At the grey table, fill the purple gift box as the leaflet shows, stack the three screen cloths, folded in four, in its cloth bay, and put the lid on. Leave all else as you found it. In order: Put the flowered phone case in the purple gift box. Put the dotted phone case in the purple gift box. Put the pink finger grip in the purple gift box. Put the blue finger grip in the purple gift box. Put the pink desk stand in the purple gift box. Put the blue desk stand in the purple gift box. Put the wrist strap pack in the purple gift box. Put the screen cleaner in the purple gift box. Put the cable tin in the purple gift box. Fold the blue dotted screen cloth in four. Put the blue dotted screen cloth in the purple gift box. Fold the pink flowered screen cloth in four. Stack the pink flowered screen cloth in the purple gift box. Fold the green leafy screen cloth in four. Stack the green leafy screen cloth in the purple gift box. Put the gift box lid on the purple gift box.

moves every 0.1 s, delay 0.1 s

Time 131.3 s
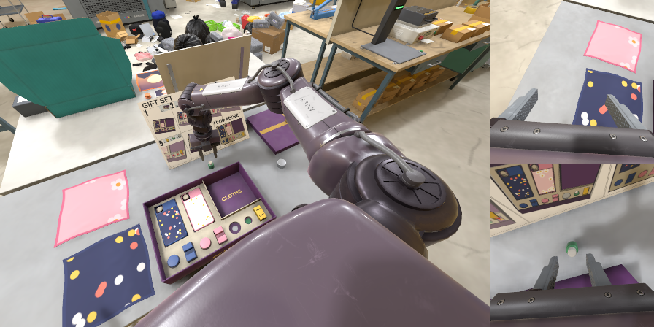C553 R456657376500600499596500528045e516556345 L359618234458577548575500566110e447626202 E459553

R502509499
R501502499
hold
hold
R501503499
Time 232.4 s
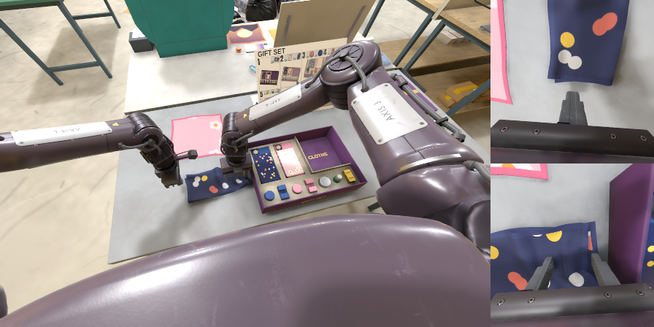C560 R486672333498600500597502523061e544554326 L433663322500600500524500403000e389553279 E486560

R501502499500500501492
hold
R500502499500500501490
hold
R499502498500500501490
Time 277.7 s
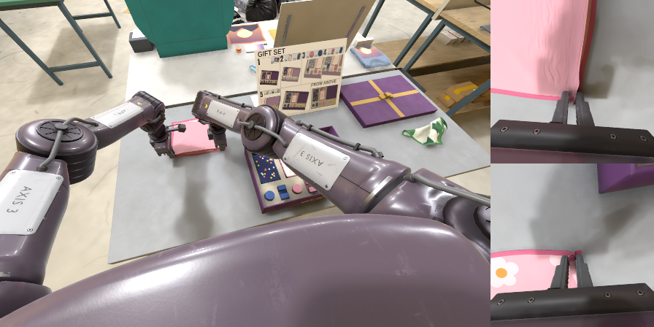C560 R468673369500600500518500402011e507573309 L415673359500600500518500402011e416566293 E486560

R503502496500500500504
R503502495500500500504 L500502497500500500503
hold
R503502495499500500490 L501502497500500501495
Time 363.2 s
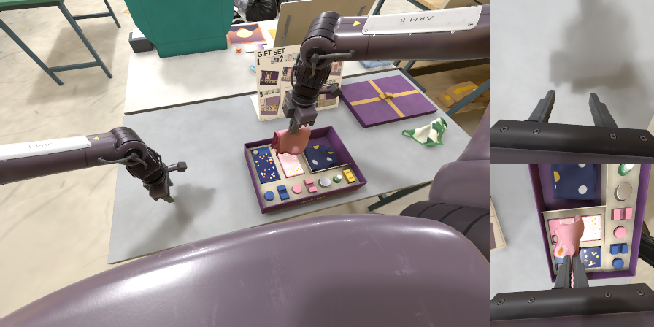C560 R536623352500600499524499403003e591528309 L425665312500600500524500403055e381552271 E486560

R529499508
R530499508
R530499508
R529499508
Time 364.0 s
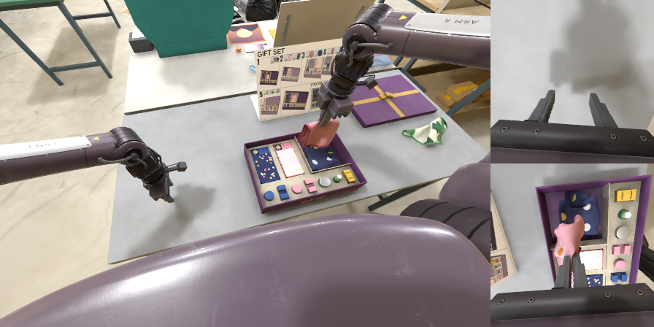C560 R562623361500600500524500403003e601531301 L425665312500600499524500403055e381552271 E486560

R520510507e500509503
R514517506e499513505
R508522506e497516508
R504525507e493515511
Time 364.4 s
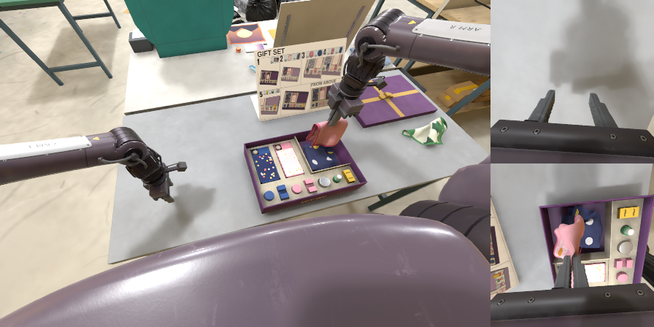C560 R571627364500600499524499403003e602534301 L425664312500600499524500403055e381552271 E486560

R500525510
R497521513
R495515514e486512515
R495508513
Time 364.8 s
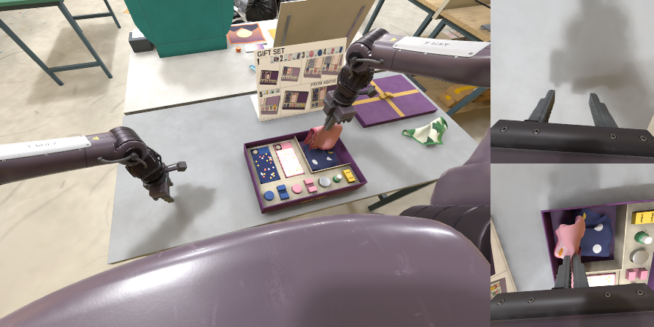C560 R572638369500600499524499403003e598539306 L425664312500600500524500403055e381551271 E486560

R497504509
R498500505
R499499500
hold
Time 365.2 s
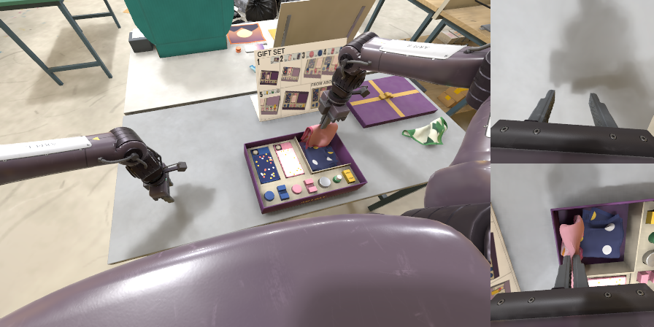C560 R571642374500600499524499403003e595542309 L425665312500600499524500403055e381552271 E486560

hold
hold
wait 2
R498498498
hold
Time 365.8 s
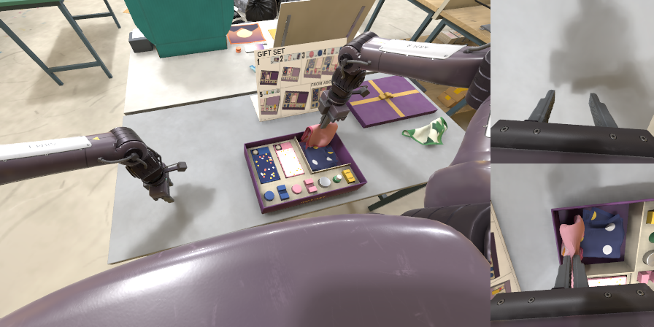C560 R571641374500600500524500403003e595542310 L425665312500600499524500403055e381552271 E486560

hold
R500499499
hold
hold
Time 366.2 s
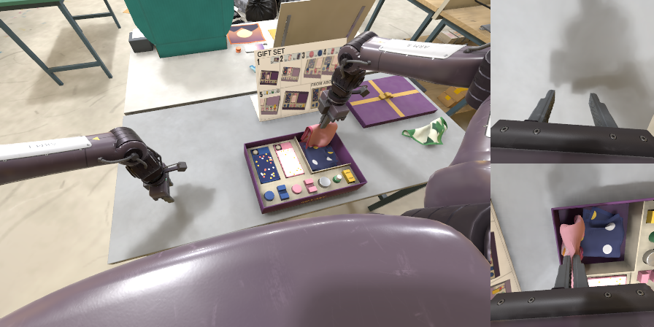C560 R571641374500600500524500403003e595542310 L425665312500600499524500403055e381552271 E486560

hold
R500502497
R500505495
R502505492
R503503488
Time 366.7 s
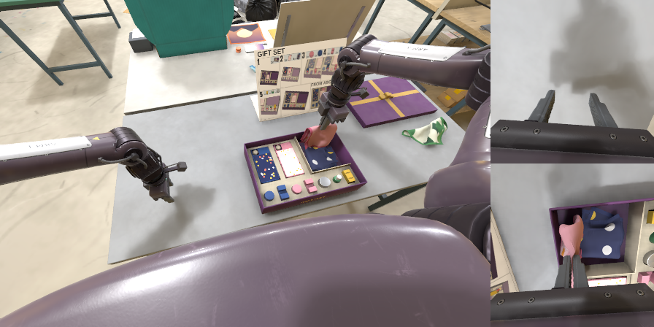C560 R571643373500600499524499403003e595543309 L425665312500600499524500403055e381552271 E486560

R504503485
R504502485
R504503485
R504504486
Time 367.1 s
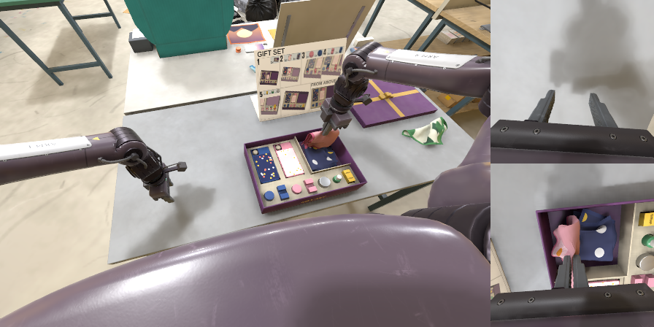C560 R573645367500600500524500403003e599543306 L425664312500600499524500403055e381552271 E486560

R504506486
R504506485
R504507485
R504507486
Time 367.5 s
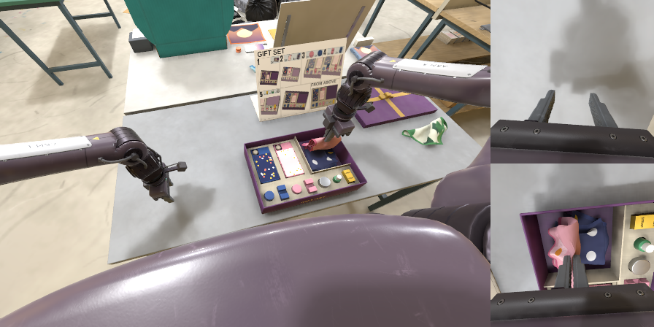C560 R575647362500600500524500403003e603545302 L425665312500600499524500403055e381552271 E486560

R503508487e505509495
R502509488e504507496
R503509487
R502509488
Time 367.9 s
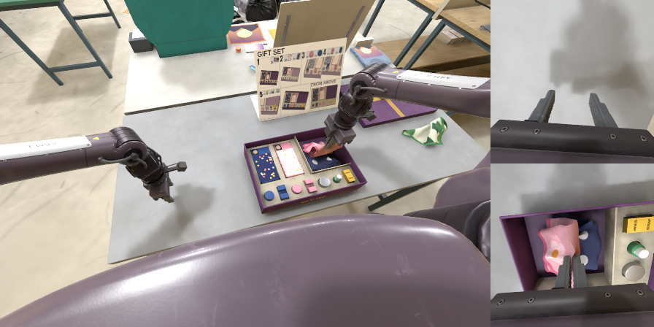C560 R576652356500600500524500403003e606547298 L425665312500600499524500403055e381552271 E486560

R503510488
R502510488
R502510489
R502510489
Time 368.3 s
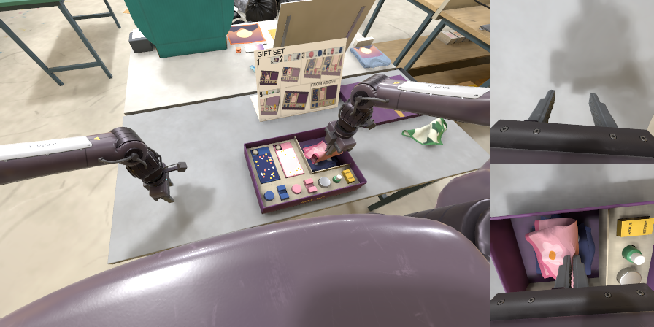C560 R578657352500600499524500403003e608549296 L425665312500600499524500403055e381552271 E486560

R501510489
R501510490e501508497
R502510491
R502509492
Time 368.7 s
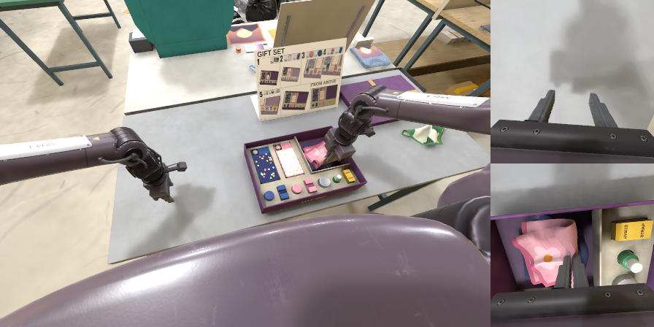C560 R579662348500600499524499403003e610551294 L425665312500600499524500403055e381552271 E486560

R500507494
R500505496
hold
hold
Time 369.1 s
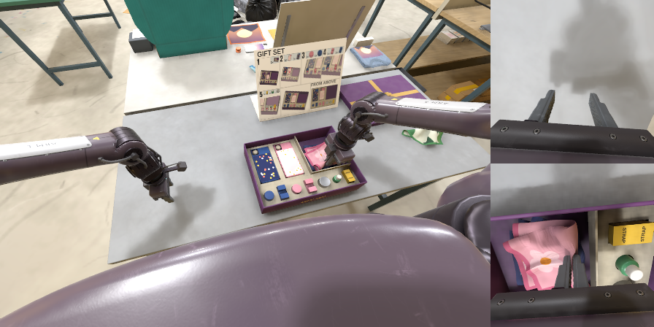C560 R579665346500600500524500403003e610552294 L425664312500600499524500403055e381552271 E486560

hold
hold
R499499498500500500525
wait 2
R500499499
hold
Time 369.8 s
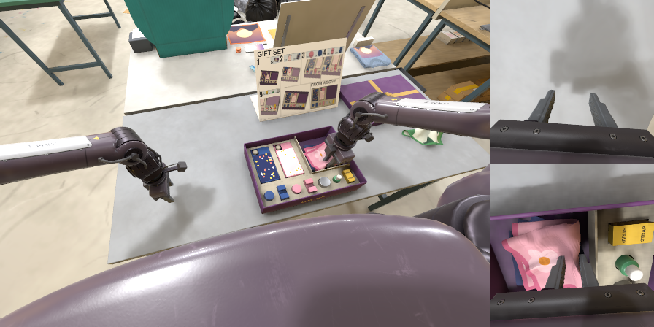C560 R579665346500600499524499403028e610552294 L425665312500600499524500403055e381552271 E486560

hold
R499498499
R499497499
R499493500
R499487500
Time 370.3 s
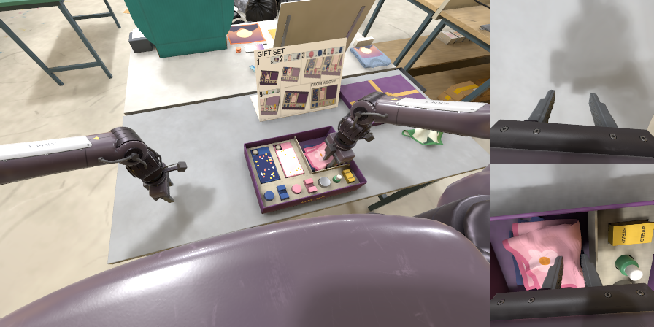C560 R579665346500600499524499403028e610552293 L425665312500600499524500403055e381552271 E486560

R499480500
R499472501
R499467502
R498465504
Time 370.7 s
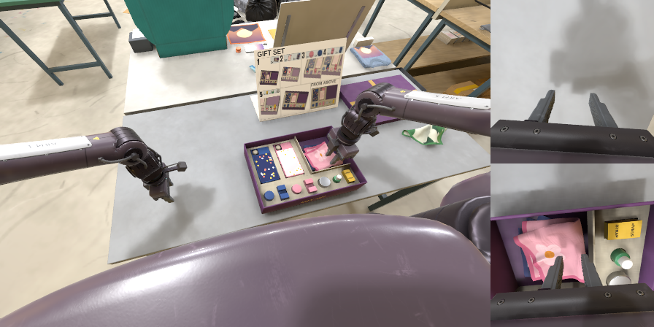C560 R579657346500600500524500403028e612550291 L425665312500600499524500403055e381552271 E486560

R498468504
R497477504
R499486503
R499493501
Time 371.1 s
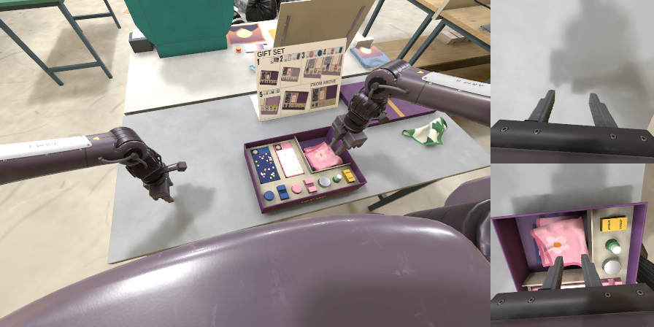C560 R578644349500600500524500403028e613548289 L425665312500600499524500403055e381552271 E486560

R499498499
hold
hold
hold
L501492501500500500497
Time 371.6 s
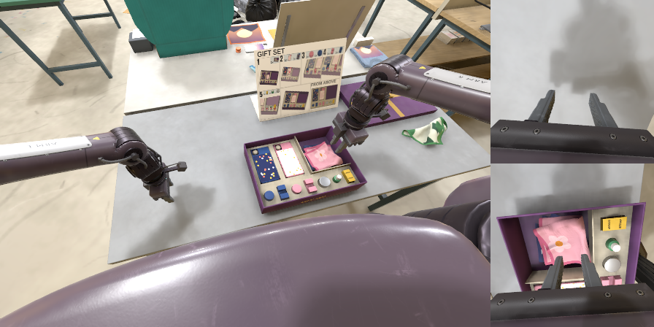C560 R578642349500600499524499403028e613548289 L425665312500600499524500403055e381552271 E486560

L503483503500500500491
L505475504
L508470505500500500490e505483505
L513470507e509485509
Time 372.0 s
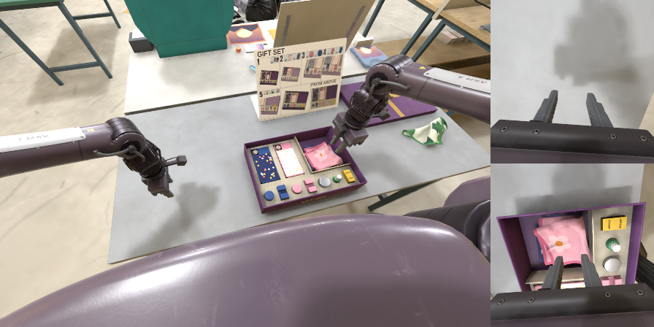C560 R578642349500600499524499403028e613548289 L427656314500600500524500403045e381549271 E486560

Re498497503 L517472508e511489511
L520475510
L521477510
L517483507
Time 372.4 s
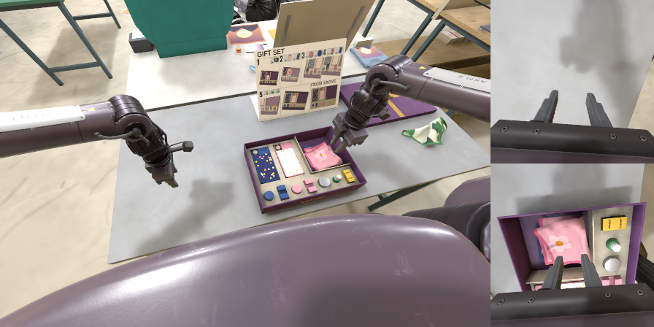C560 R578642349500600499524500403028e613548289 L435645319500600500524500403045e384543275 E486560

L510489504
L504494501
L501498499
hold
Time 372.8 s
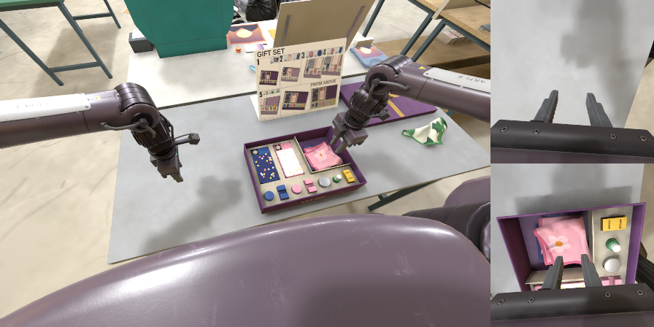C560 R578642349500600499524499403028e613548289 L439640321499600499524500403045e387541278 E486560

hold
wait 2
L498500499
hold
L498500498
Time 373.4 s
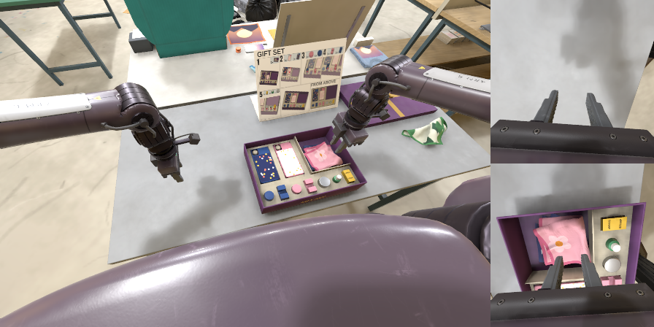C560 R578642349500600499524499403028e613548289 L439641321500600499524500403045e388541278 E486560

hold
hold
hold
B500499500
B500496500
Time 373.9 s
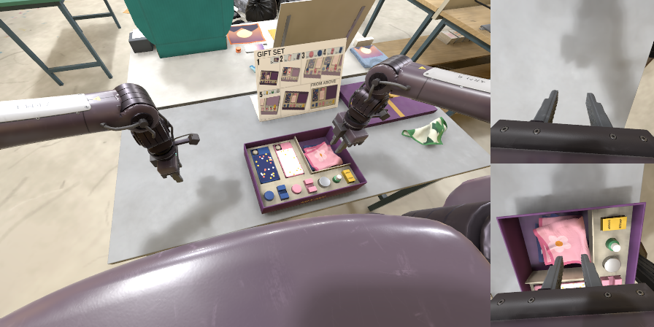C560 R578642349500600499524499403028e613548289 L439641321500600499524500403045e387541278 E486560

B500492500
B500487500
B500482500
B500478500
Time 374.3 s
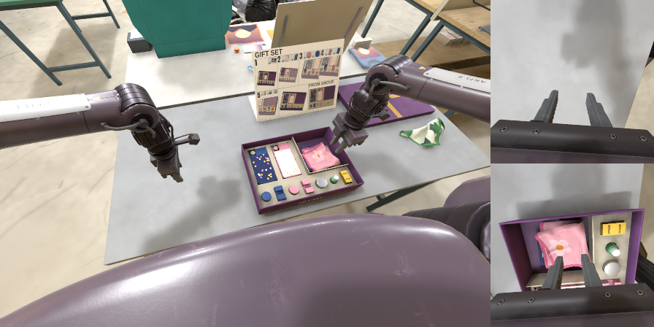C560 R579642349500600499524499403028e614548289 L439641321500600499524499403045e388541278 E486560

B500474499
B500471499
B500467499
B500463500
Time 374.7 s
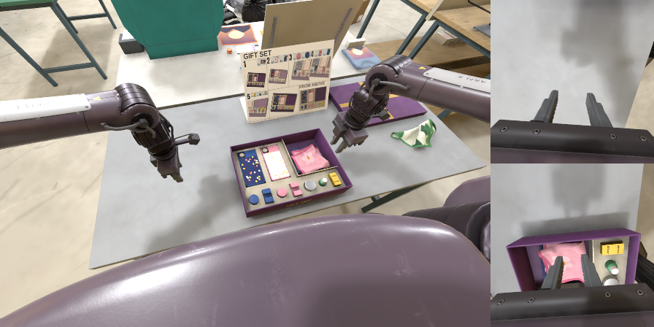C560 R578642349500600499524499403028e611548289 L439641321500600499524499403045e386541277 E486560

B500459500
B500456499
B500453499
B500451499
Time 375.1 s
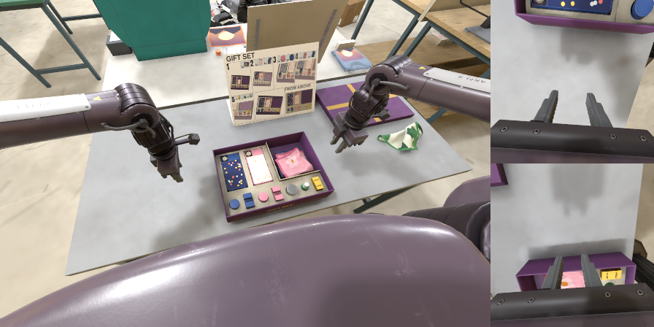C560 R579642349500600499524499403028e613548289 L439641321500600499524499403045e388541278 E486560

B500448500
B500446499
B500444499
B500442499
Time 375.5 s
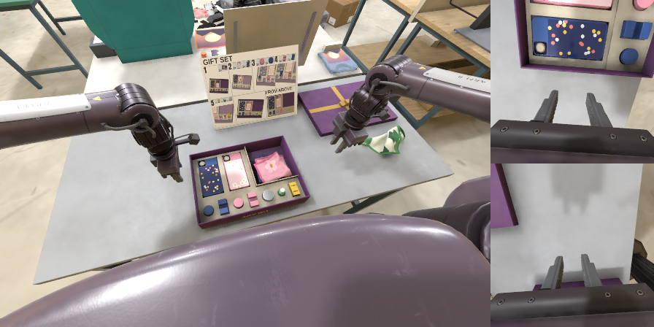C560 R578642349500600499524499403028e613548289 L439641321500600499524499403045e388541278 E486560

B500440500
B500439499
B500438499
B501438499
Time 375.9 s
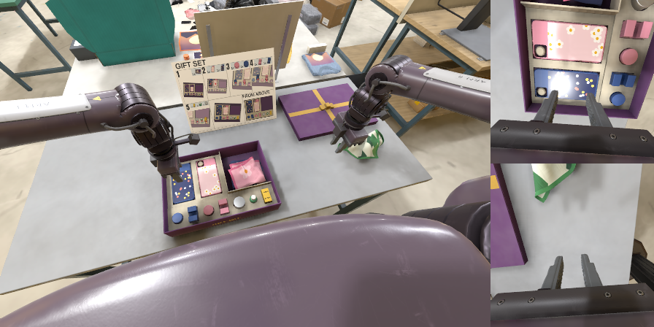C560 R578642349500600499524499403028e609548288 L439641321500600499524499403045e384541277 E486560

B501438499
B500438499
B500438499
B500438499
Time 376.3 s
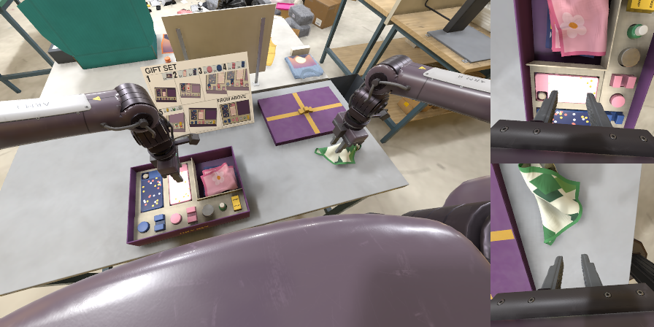C560 R578642349500600499524499403028e610548288 L439641321500600499524499403045e384541277 E486560

B500439499
B500441500
B500443499
B500445499
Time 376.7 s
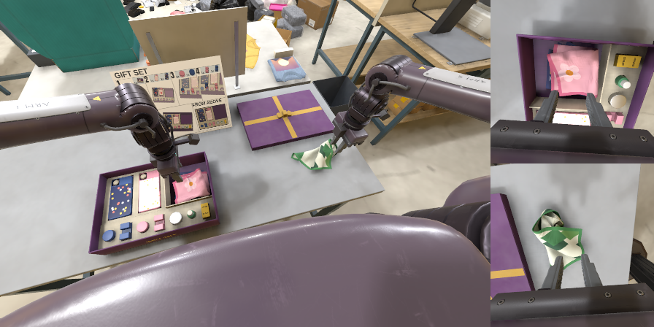C560 R578642349500600499524499403028e612548289 L439641321499600499524500403045e387541278 E486560

B500447499
B500449500
B500451500
B500455499
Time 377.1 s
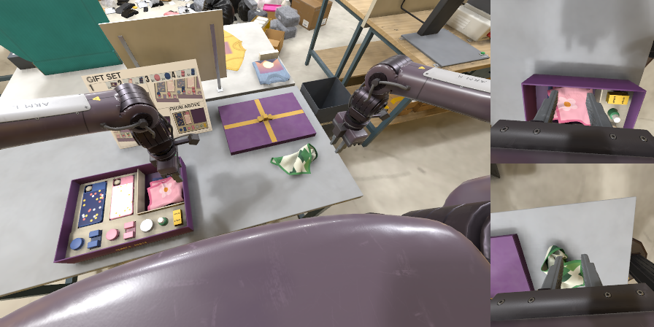C560 R578642349500600499524499403028e610548288 L439641321500600499524499403045e384541277 E486560

B500458499
B500461499
B500465500
B500469500
